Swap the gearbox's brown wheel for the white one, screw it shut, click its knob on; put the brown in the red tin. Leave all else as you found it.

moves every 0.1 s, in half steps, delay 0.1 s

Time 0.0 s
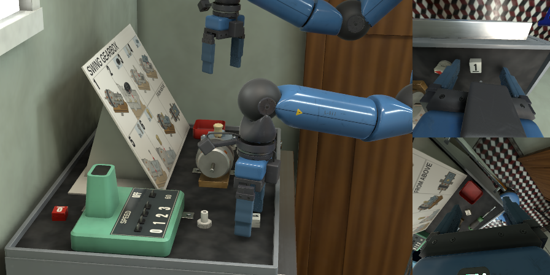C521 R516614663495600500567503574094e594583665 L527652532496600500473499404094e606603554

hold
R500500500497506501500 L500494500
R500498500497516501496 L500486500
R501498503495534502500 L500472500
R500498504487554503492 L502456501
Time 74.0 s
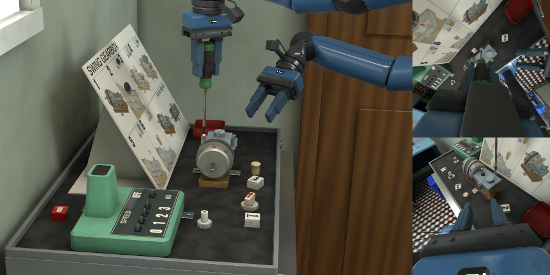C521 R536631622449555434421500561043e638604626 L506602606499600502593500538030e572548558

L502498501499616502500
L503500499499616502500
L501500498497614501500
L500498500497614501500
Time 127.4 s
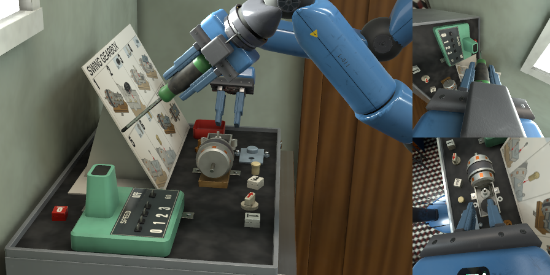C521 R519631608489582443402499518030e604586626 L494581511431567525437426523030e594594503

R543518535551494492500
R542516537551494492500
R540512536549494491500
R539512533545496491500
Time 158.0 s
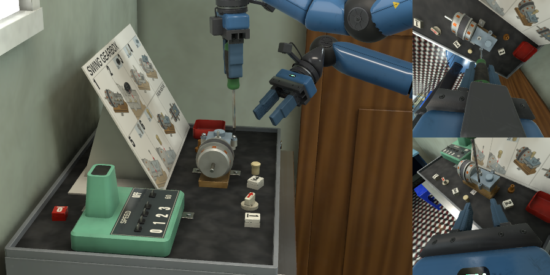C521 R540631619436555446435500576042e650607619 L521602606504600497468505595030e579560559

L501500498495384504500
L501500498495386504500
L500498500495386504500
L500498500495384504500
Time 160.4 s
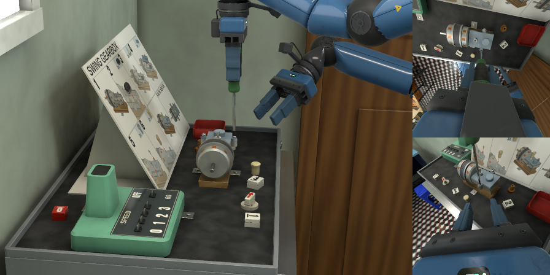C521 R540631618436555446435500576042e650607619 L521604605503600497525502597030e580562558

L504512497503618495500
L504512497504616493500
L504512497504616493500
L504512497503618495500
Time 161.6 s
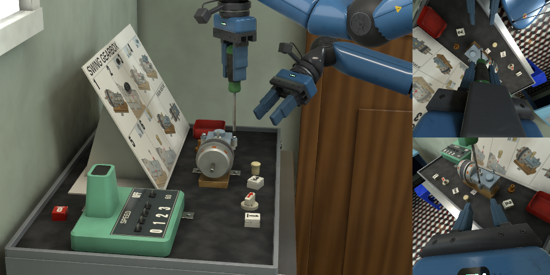C521 R540631618436555446435500576042e650607619 L522604605503600497548496413030e580562558

hold
L500498500501498498500
L500490500499492497500
L499488502498478499500
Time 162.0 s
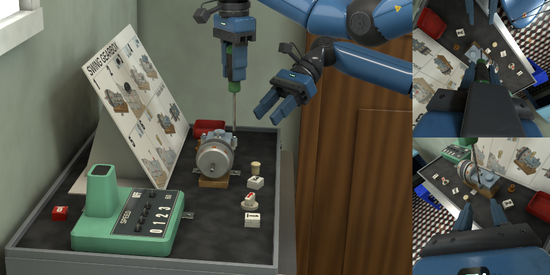C521 R540631619436555446435500576042e650607619 L522604605504600497548496413030e580562558

L499492502499462502500
L502496501498434504500
L503498499496406503500
L502498501495392504500
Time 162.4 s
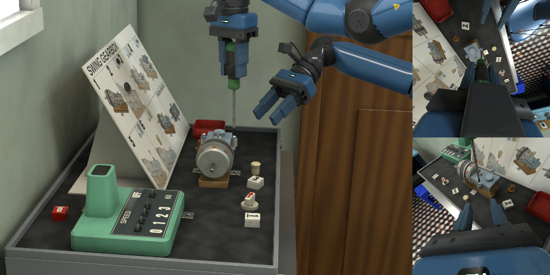C521 R540631619436555446435500576042e650607619 L522602605504600497580495440030e580561558

L500498500495386504500
L500500500496386503500
L500500500495386502500
L499498502494386504500
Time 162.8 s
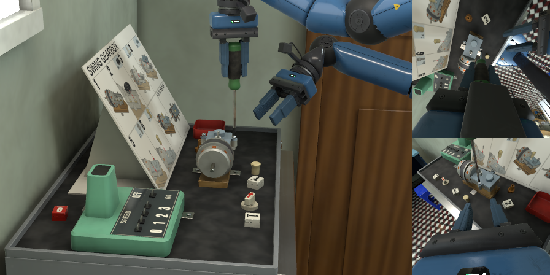C521 R540631619436555446435500576042e650607619 L522602605504600497597496522030e580561558

L499498502495384504500
L500500500495384504500
L501500498495386504500
L500498500495384504500
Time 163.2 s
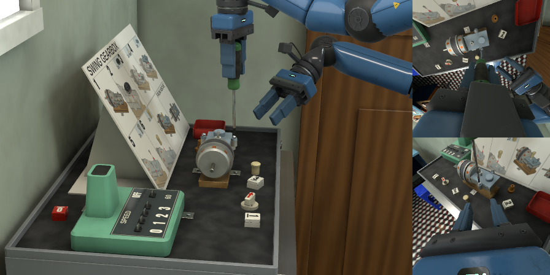C521 R540631619436555446435500576042e650607619 L521602606504600497553501585030e580561559

L500498500495384504500
L498498499495386504500
L501500498495386504500
L501500498495384504500
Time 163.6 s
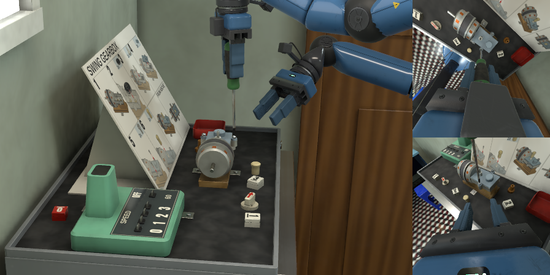C521 R540631619436555446435500576042e650607619 L521602606504600497468505595030e580561559

L501500498495384504500
L500498500495384504500
L501498498495386504500
L501498498495386504500
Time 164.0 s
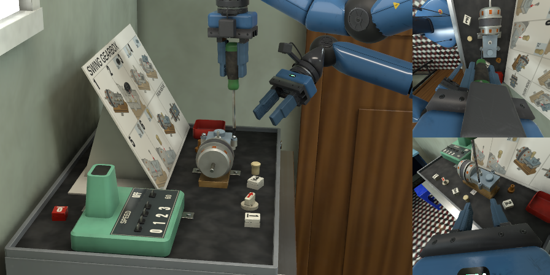C521 R540631619436555446435500576042e650607619 L521602605504600496403505523030e580561559

L501498498495388504500
L500500500496400503500
L501502498496418503500
L503506499498452504500
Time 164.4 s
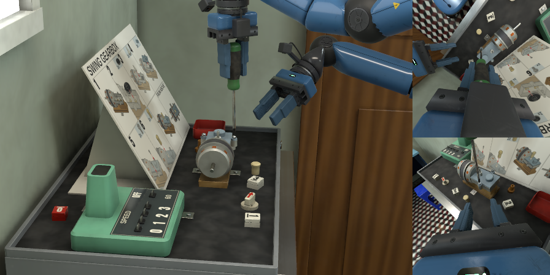C521 R540631619436555446435500576042e650607619 L521603605505600497415502447030e580561558

L503512499499488502500
L503510499501518498500
L504510497501544498500
L504512497502574496500
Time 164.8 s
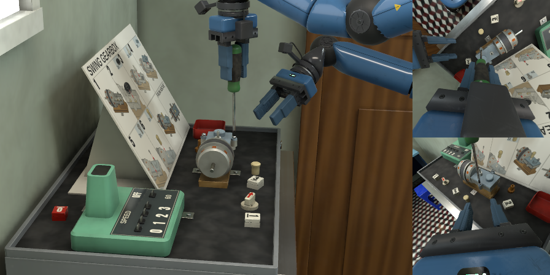C521 R540631618436555446435500576042e650607619 L521604605503600497417501444030e580562558

L502512496503596495500
L501512498503608495500
L501512498503614495500
L503512499504618493500
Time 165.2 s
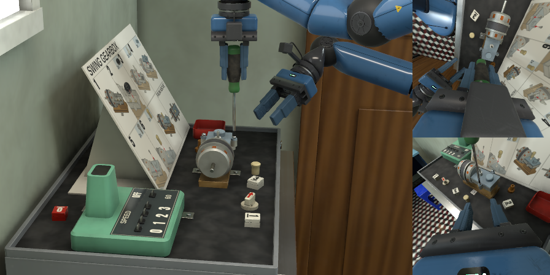C521 R540631619436554446435500576042e650607619 L521604605503600497401503515030e580562558

L503512499504618493500
L503512499504616493500
L503512499503616495500
L503512499503618495500
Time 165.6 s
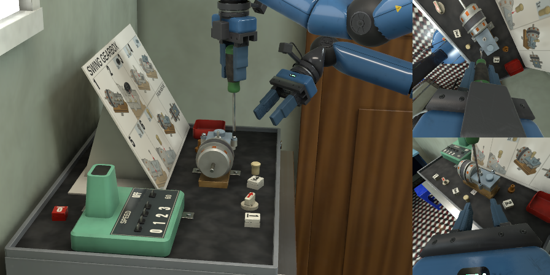C521 R540631618436555446435500576042e650607619 L521604605503600497440504580030e580562558

L503512499503618495500
L503512499504618493500
L503512499504618493500
L504512497504618493500
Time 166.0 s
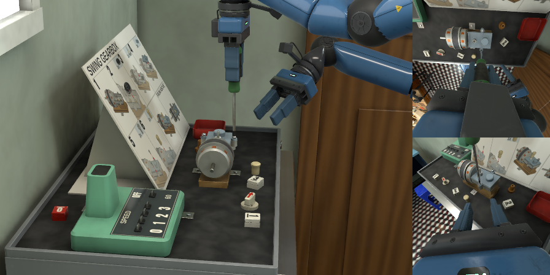C521 R540631618436554446435500576042e650607619 L522604605503600497524502597030e580562558

L504512497504618493500
L504512497503618495500
L504512497503616495500
L504512497503616495500
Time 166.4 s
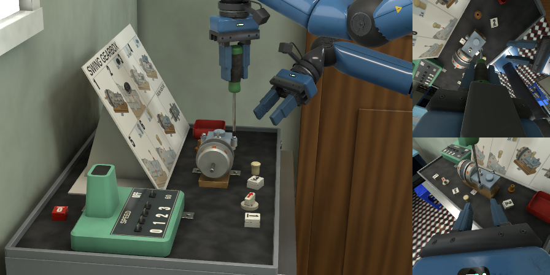C521 R540631618436555446435500576042e650607619 L522604605503600497591498542030e581563558

L504512497504618493500
L504512497504618493500
L504512497504616493500
L501510498503604495500
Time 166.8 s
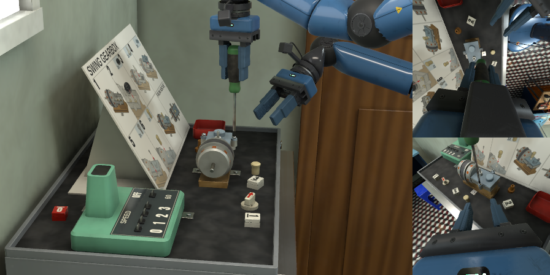C521 R540631618436555446435500576042e650607619 L522604605503600497584496446030e581563558

L501508498500584496500
L501506498500548496500
L501506498499516497500
hold
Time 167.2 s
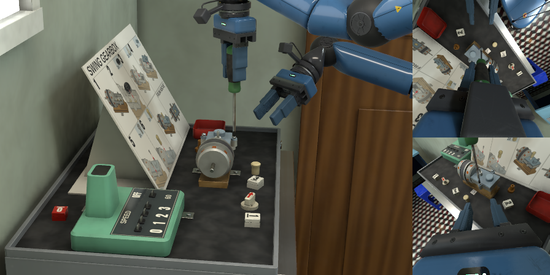C521 R540631619436555446435500576042e650607619 L522604605504600497548496413030e580563558

hold
L500498500500498500500
L499490502498492499500
L499488502498478499500
L500492500499462502500
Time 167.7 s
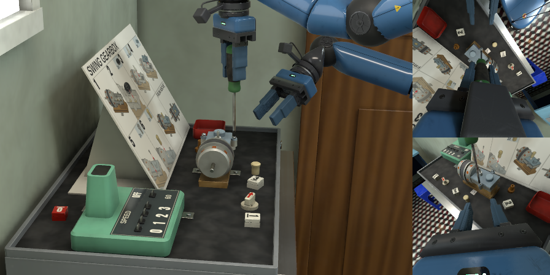C521 R540631618436555446435500576042e650607619 L522603605504600496551495414030e580562558

L500496500498434504500
L502498501496408503500
L502498501496392503500
L502498501495386504500
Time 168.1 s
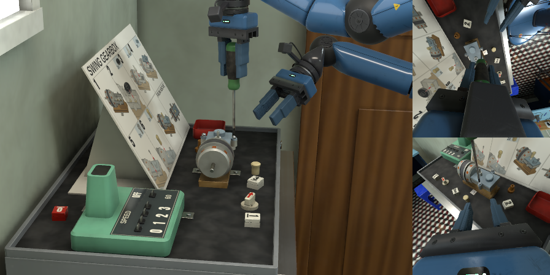C521 R540631619436555446435500576042e650607619 L521602605504600497580495440030e580561558

L500500500495386504500
L500500500496386503500
L500500500496384503500
L500498500495384504500
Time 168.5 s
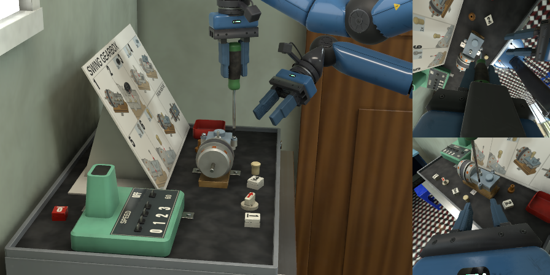C521 R540631619436555446435500576042e650607619 L521603606504600497594497533030e580561558

L500498500495386504500
L500498500495386504500
L500500500496384503500
L500500500496384503500
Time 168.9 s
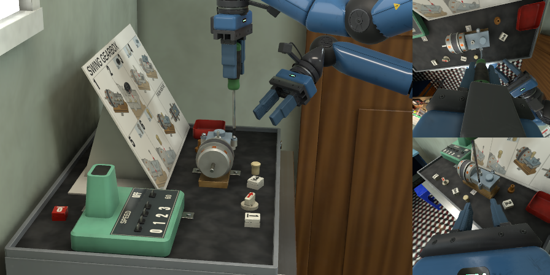C521 R540631619436555446435500576042e650607619 L521602606504600497534502594030e580561558

L498498499495384504500
L498498499495384504500
L501498498495386504500
L501498498495386504500
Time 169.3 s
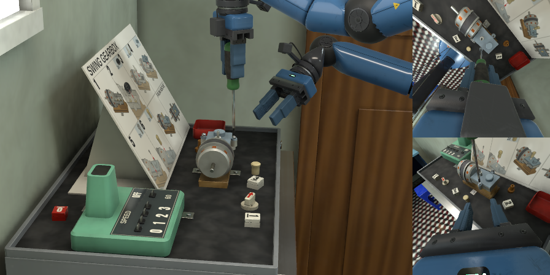C521 R540631619436555446435500576042e650607619 L521602606504600497447505585030e580561558

L501500498495386504500
L501500498495384504500
L501498498495384504500
L500498500496388503500
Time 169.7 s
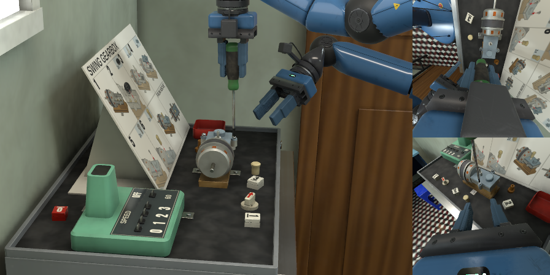C521 R540631619436555446435500576042e650607619 L521603605504600497401504512030e580561558

L502500501496400503500
L503502499496418503500
L503508499499454502500
L503512499500488500500
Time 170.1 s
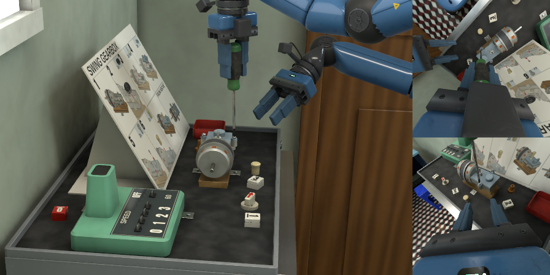C521 R540631619436555446435500576042e650607619 L521603605504600497420501441030e580561558

L502510496500516500500
L504510497501540498500
L504512497502568496500
L503512499503592495500
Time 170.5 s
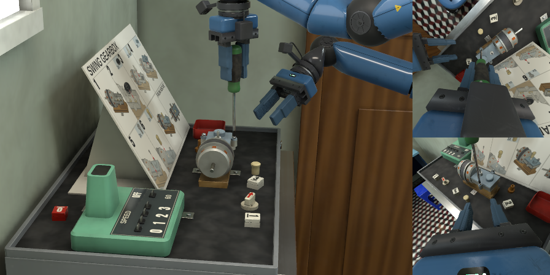C521 R540631618436555446435500576042e650607619 L521604605503600497415501448030e580562558

L501512498503604495500
L503512499503608495500
L503512499503610495500
L503512499503610495500
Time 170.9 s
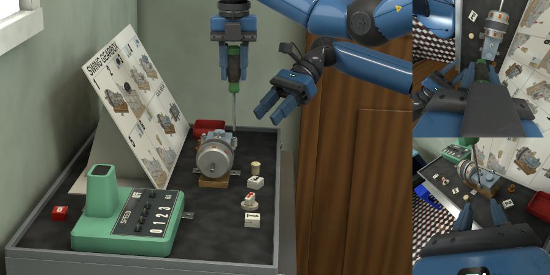C521 R540631618436554446435500576042e650607619 L521604605503600497402503520030e580562558

L501512498504610493500
L501512498504610493500
L503512499503610495500
L503512499503610495500
